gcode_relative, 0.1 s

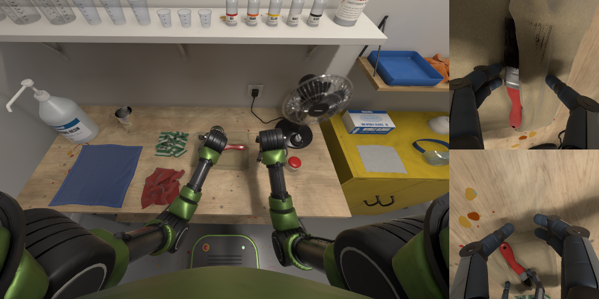R 506 -175 978, 1 0 -100, -97 25 -1, 29, tips 0 -24 146, 12 22 147, -12 23 146. L 597 34 930, 24 0 -97, 97 -1 24, 65, tips 0 42 145, 12 -41 147, -12 -41 146. Base. Head 0 58. Camera 102 0 1677, 53 0 -85, 0 -100 0

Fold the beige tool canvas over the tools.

T1 G91 G1 X0.0 Y0.0 Z0.0 A0.0 B0.0 C0.0 S29.5
T2 G91 G1 X0.0 Y0.0 Z0.0 A0.0 B0.0 C0.0 S56.1
T2 M100 (thumb) 0.0 -1.0 0.0
T2 M100 (index) 0.0 1.0 0.0
T2 M100 (middle) 0.0 1.0 0.0
